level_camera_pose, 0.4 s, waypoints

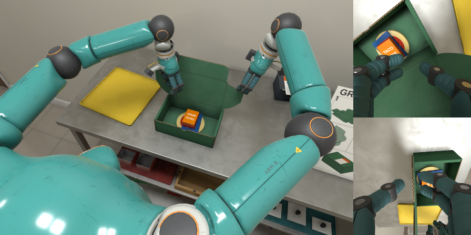R 232 554 578, -23 97 10, -36 1 -93, 21, tips 0 -20 146, 12 19 146, -12 19 147. L -16 590 605, 11 99 3, -56 4 83, 22, tips 0 19 144, 12 -20 145, -12 -21 145. Base. Camera 1633, 0 79 62, 100 0 0
R558638394477597510464501407021t500500500i500500500m500500500 L496648401511599503444504583022t500500500i500500500m500500500 B500500500

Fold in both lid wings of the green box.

R558638394477597510464501407022 L486639413519598497503503600000t500492498i500507499m500508499
